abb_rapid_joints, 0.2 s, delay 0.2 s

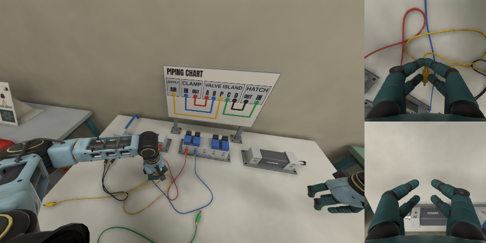R joints 86 102 -93 125 -93 84 113, 332 -420 158, 0 0 -100, 0 100 0, 22, tips 19 -19 131, 19 19 131, -19 19 131, -19 -19 131. L joints 60 56 -82 126 66 -86 24, 353 176 72, -1 1 -100, -70 71 1, 0, tips 19 4 130, 19 -6 131, -19 -11 130, -19 12 130. Torso joints 775. Base. Head 11 43. Camera 134 15 630, 72 14 -68, 19 -98 0
T_ROB_R: MoveAbsJ [85.6,102.0,-92.6,124.6,-93.3,83.8,112.8], vmax, fine, tool0;
T_ROB_R: g_MoveTo 22.4;
T_ROB_R: Set_thumb [18.6,-19.4,131.0];
T_ROB_R: Set_index [18.6,19.1,131.2];
T_ROB_R: Set_middle [-18.6,19.1,131.2];
T_ROB_R: Set_ring [-18.6,-19.1,131.2];
T_ROB_L: MoveAbsJ [59.6,56.4,-82.1,126.2,66.5,-86.2,24.0], vmax, fine, tool0;
T_ROB_L: g_MoveTo 0.0;
T_ROB_L: Set_thumb [18.7,4.3,130.4];
T_ROB_L: Set_index [18.6,-6.3,130.8];
T_ROB_L: Set_middle [-18.6,-11.1,130.2];
T_ROB_L: Set_ring [-18.6,12.0,130.1];
Set_torso [774.7];
Set_base [0.0,0.0,0.0];
Set_head [10.9,43.0];

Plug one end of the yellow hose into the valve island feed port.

T_ROB_R: MoveAbsJ [85.7,102.1,-92.4,124.6,-93.0,84.1,112.6], vmax, fine, tool0;
T_ROB_R: g_MoveTo 22.6;
T_ROB_R: Set_thumb [18.6,-20.2,131.2];
T_ROB_R: Set_index [18.6,19.5,131.3];
T_ROB_R: Set_middle [-18.6,19.5,131.3];
T_ROB_R: Set_ring [-18.6,-19.5,131.3];
T_ROB_L: MoveAbsJ [64.2,31.1,-85.4,109.8,66.1,-89.1,13.0], vmax, fine, tool0;
T_ROB_L: Set_thumb [18.6,-20.6,113.6];
T_ROB_L: Set_index [18.6,30.8,101.9];
T_ROB_L: Set_middle [-18.6,24.6,105.4];
T_ROB_L: Set_ring [-18.6,-23.8,105.3];
Set_torso [772.9];
Set_base [0.1,0.0,0.0];
